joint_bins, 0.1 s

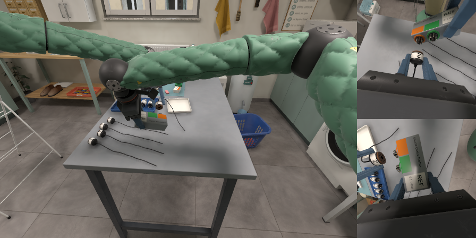R joints 106 1 -95 106 -95 91 -5, 602 264 159, 35 -7 -93, -89 -33 -31, 55. L joints -57 136 50 96 149 -83 44, 724 236 164, -49 -37 -79, -27 93 -27, 31. Torso joints 546. Camera 149 24 503, 80 17 -57, 21 -98 0

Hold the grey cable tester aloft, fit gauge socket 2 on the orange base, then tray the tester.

128 128 128 128 128 128 128 103 128 128 128 130 128 129 129 2 128
